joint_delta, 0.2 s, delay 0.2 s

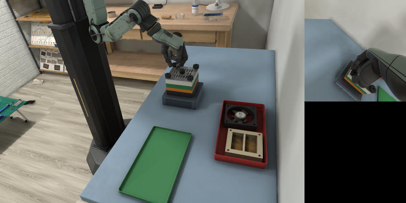R joints 15 -11 130 18 -87 -26, 457 -16 148, -1 0 -100, 96 27 -1, 14, tips 12 41 147, 31 73 148, 8 74 149, -13 49 74. Torso joints 757. Camera 876 -818 623, -46 66 -60, 86 50 -12

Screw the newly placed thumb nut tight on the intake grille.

R371474525253534861486t514516495i499495499m499492497r500502495
